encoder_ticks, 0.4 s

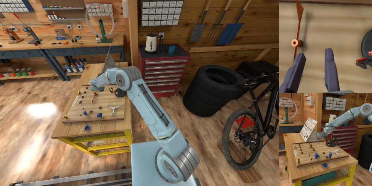R joints -30 55 21 76 -85 39 -107, 649 437 125, 63 14 -77, 22 -97 1, 35. Torso joints 582. Base. Camera 18 176 708, 67 -8 -74, -11 -99 0
1710,2672,2291,2913,1081,2491,832,35,582,0,0,2048

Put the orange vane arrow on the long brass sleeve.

1669,2794,2314,2761,1059,2470,770,35,583,0,0,2048
